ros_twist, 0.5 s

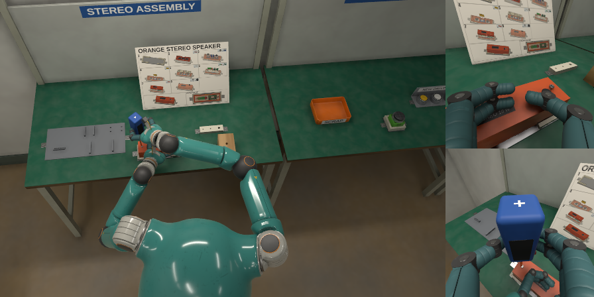R 519 338 225, 53 69 -49, 80 -59 3, 35, tips 0 -25 144, 12 27 147, -12 27 146. L 557 248 71, 92 -14 -37, -15 -99 -1, 14, tips 0 16 129, 12 -15 131, -12 -15 131. Base. Camera -343 -63 1591, 51 3 -86, 14 -99 5

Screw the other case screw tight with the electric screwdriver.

right_twist: {linear: {x: 0.003, y: -0.001, z: 0.000}, angular: {x: 0.00, y: 0.00, z: 0.00}}
right_gripper: {position: 0.020}
right_thumb: {thumb_x: 0.000, thumb_y: 0.000, thumb_z: 0.000}
right_index: {index_x: 0.000, index_y: 0.000, index_z: 0.000}
right_middle: {middle_x: 0.000, middle_y: 0.000, middle_z: 0.000}
left_twist: {linear: {x: 0.000, y: 0.000, z: 0.000}, angular: {x: 0.00, y: 0.00, z: 0.00}}
left_gripper: {position: 0.015}
left_thumb: {thumb_x: 0.000, thumb_y: 0.000, thumb_z: 0.000}
left_index: {index_x: 0.000, index_y: 0.000, index_z: 0.000}
left_middle: {middle_x: 0.000, middle_y: 0.000, middle_z: 0.000}
cmd_vel: {linear: {x: 0.000, y: 0.000}, angular: {z: 0.000}}
